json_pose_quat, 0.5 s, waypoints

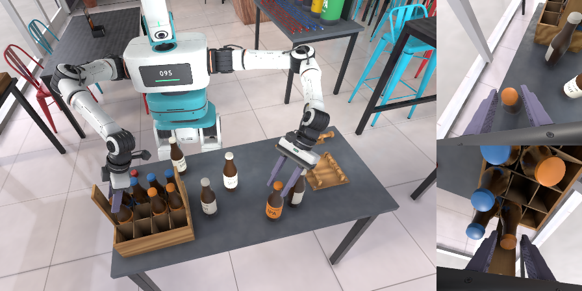R 594 -164 218, 18 -38 -91, 90 44 0, 48. L 559 393 209, 37 -43 -82, -75 -66 0, 48. Base. Camera 1031 239 936, -68 -5 -73, 1 100 -7
{"right": {"position": [0.594, -0.164, 0.218], "rotation": [0.182, 0.517, 0.829, -0.115], "gripper": 0.048}, "left": {"position": [0.559, 0.393, 0.209], "rotation": [0.123, 0.869, -0.395, 0.272], "gripper": 0.048}, "base": [0.000, 0.000, 0.000]}

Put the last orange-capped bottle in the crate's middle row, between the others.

{"right": {"position": [0.593, -0.164, 0.229], "rotation": [0.183, 0.517, 0.828, -0.115]}, "left": {"position": [0.559, 0.393, 0.223], "rotation": [0.125, 0.867, -0.399, 0.271], "gripper": 0.000}}
